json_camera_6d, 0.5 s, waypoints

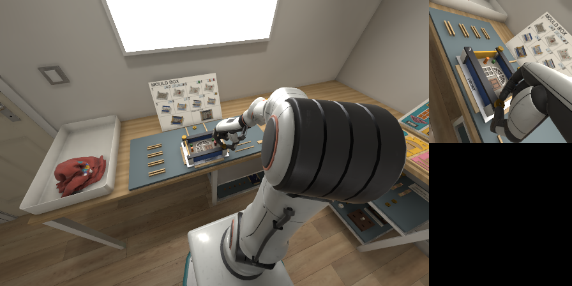R 53 18 780, 0 69 72, -81 -42 40, 6, tips 24 46 154, 25 85 156, 9 62 92, -14 58 82, -30 59 74. Base. Camera 669, 0 -68 -73
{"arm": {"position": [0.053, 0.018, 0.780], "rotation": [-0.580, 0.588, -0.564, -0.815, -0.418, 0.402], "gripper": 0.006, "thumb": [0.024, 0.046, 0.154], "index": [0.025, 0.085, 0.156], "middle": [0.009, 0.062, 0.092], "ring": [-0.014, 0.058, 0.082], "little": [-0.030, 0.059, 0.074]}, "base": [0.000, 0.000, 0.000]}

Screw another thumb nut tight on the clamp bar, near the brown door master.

{"arm": {"position": [0.054, 0.020, 0.778], "rotation": [-0.899, 0.322, -0.298, -0.438, -0.659, 0.611], "gripper": 0.000, "thumb": [0.025, 0.053, 0.152], "index": [0.026, 0.079, 0.154], "middle": [0.009, 0.064, 0.089], "ring": [-0.014, 0.061, 0.079], "little": [-0.030, 0.059, 0.073]}, "base": [0.000, 0.000, 0.000]}
